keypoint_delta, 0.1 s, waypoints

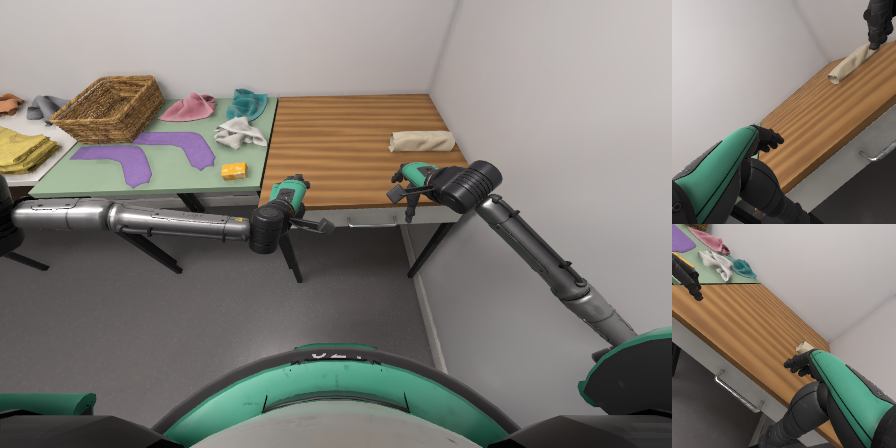R 163 415 366, -3 98 17, -14 -18 97, 96, tips 15 -10 124, 21 104 125, 4 104 125, -13 105 121, -28 103 103. L -88 459 377, 4 92 38, -9 39 -92, 96, tips 15 11 123, 21 -104 124, 4 -104 125, -12 -105 121, -28 -102 104. Base. Head 0 52. Camera 1350, 0 82 57, 100 0 0

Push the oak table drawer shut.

R500500501500500498500501498t500500500i500500500m500500500r500500500l500500500 L496475489500499494500504496i500500500m500500500r500501500l500498500 B501500500
